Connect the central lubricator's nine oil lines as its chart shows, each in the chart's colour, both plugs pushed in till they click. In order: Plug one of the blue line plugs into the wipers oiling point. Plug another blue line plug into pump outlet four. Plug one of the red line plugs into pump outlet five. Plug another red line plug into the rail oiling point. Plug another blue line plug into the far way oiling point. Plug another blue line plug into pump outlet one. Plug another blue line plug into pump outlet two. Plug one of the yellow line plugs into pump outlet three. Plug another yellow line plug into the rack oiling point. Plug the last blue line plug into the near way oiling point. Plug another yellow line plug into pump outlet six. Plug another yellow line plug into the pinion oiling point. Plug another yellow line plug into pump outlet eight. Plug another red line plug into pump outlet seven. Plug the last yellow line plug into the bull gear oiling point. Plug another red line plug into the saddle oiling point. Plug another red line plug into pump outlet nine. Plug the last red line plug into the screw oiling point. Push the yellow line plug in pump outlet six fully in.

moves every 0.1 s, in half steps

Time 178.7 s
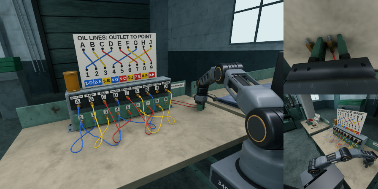C517 R600608494500600501433500426030e595530414

hold
hold
R499504499
hold
hold
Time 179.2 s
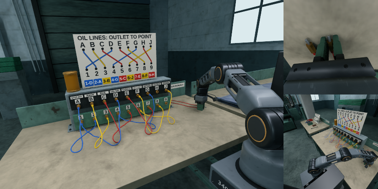C517 R600608494500600501433501426015e595530414

R499484499
R500462497
R509442492500492500500
R518442481500484500500
R531466463500480500500
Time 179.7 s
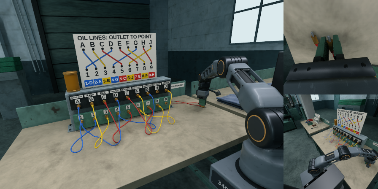C517 R602597491500600501439501421015e595522411

R540498452500478500500
R531532463499480501500
R518552481499486501500
R506550492500492500500
R500534497
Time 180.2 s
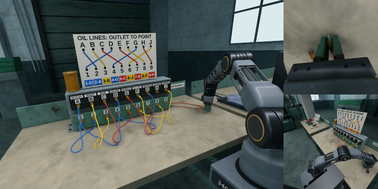C517 R608607483499600500450500413015e599518408

R500516500
hold
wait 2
R500500500500500500516
hold
R500502500
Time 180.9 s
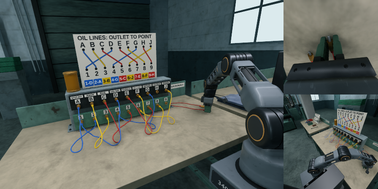C517 R608608484500600501450500413015e599519409

hold
hold
hold
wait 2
R500478500
R500454500497500497500
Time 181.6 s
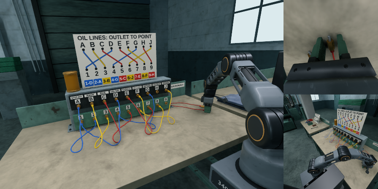C517 R608607484500600500450500413031e599518408

R500434500489500483500
R499430499484502468500
R489452500480502464500
R477482502480502467500
R477508513480502467500
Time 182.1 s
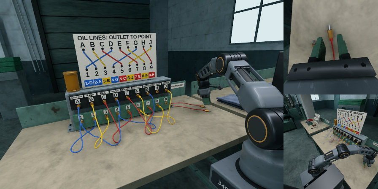C517 R606593484524596486449500414031e592520410

R484522521483502470500
R495530513491502481500
R506528500496500493500
R507516496
hold
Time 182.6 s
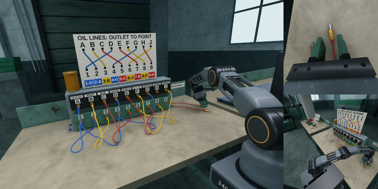C517 R604599486538590477448500415031e588533415

hold
R500500500
R500502500
R504512496
R509522492
R510526490
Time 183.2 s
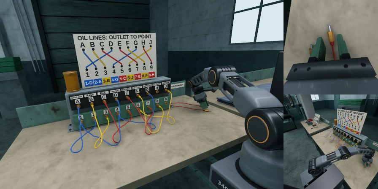C517 R605602485537590477448500415031e588533415

R510526490
R509520495
R506510497
R501504499
hold
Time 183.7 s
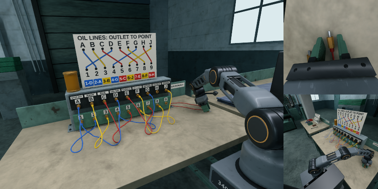C517 R607606484537590477448500415031e589533415

hold
R500500500500500500469
hold
hold
hold
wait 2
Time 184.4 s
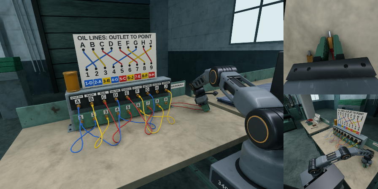C517 R607606484537590477448500415015e589533415

hold
hold
R499478501
R499452501503494500500
R494422503509474497500
R491404505514452495500
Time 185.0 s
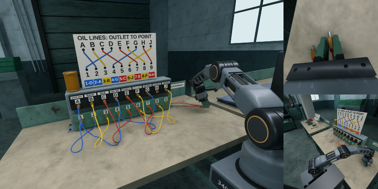C517 R607597484540590483456503410015e588524412

R487398507517440495500
R483404508519436496500
R479412506518434499500
R474418505518434502500
R467424506518436505500
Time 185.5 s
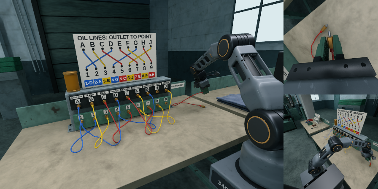C517 R602571486540588525515521403015e587499394

R462430506518436508500
R452438504520434509500
R443448501517436512500
R436462500514438512500
R434480499512442513500
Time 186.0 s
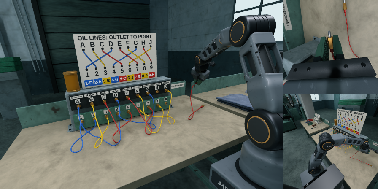C517 R587555487507583555565538434015e588488379

R435498498508448514500
R441512498507452513500
R446524498505454514500
R451534497504454516500
R452546499502450517500
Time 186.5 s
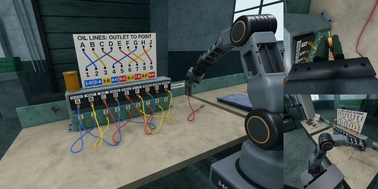C517 R572558486474578557581549469015e589488380

R449556498502444517500
R443566498501438521500
R438576498498436521500
R432582498495438521500
R425584496494444520500
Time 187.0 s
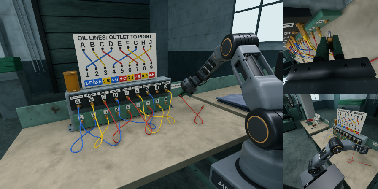C517 R555577486433569528574564519015e590503398

R431574497497466511500
R442562500498486504500
R456542500
R470530501
R486514500
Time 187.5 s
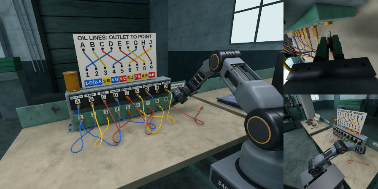C517 R541591486426566515567568530015e584515407

hold
hold
hold
R499498501501500501500
R498498504504498502500
R498498507504498502500
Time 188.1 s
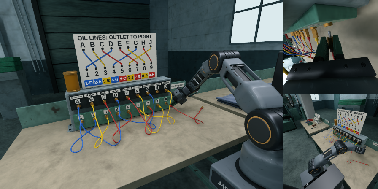C517 R540592487426565516566568531015e584515407

R498500507
R498500507501500501500
R497500508
R495500510
R493500510
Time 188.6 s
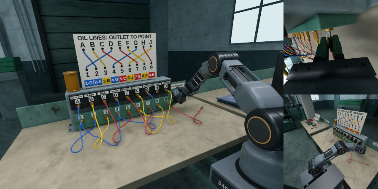C517 R540592489425564516566568532015e584517408

R494498511
R497498511
R495498513
R495498513
R494498514
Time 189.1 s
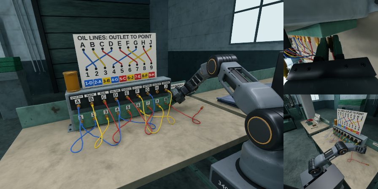C517 R539592491425565515566568532015e583520410

R491498517
R491498517
hold
R497498508
R497498506
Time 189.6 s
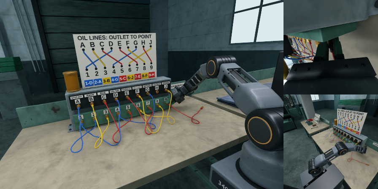C517 R538592492425565515566568532015e583521410

R499498501
R501498499
R502498496
hold
hold
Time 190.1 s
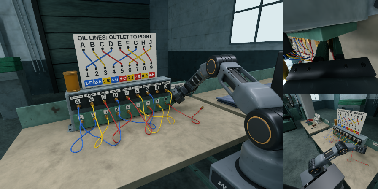C517 R538592492425564517566568532015e583520410

R500498500500498500516
R500498503
R498498504
hold
hold
